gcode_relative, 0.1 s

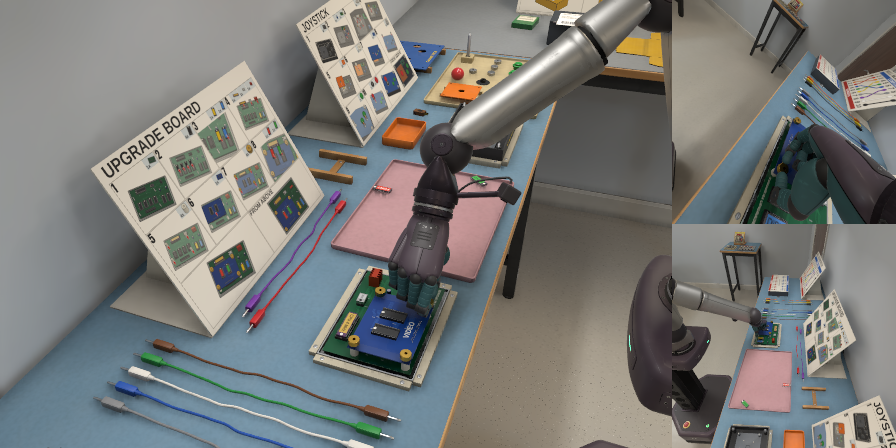R 447 146 33, 0 0 -100, 0 100 0, 5, tips 18 31 107, 19 59 109, 6 43 74, -10 40 66, -21 39 59. Base. Camera 276 859 693, 33 -75 -57, -92 -39 -3

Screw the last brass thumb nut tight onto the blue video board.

G91 G1 X-0.2 Y-0.4 Z0.6 A-0.1 B0.5 C5.0 S4.0
M100 (thumb) 0.0 3.9 -1.1
M100 (index) 0.1 0.2 -1.5
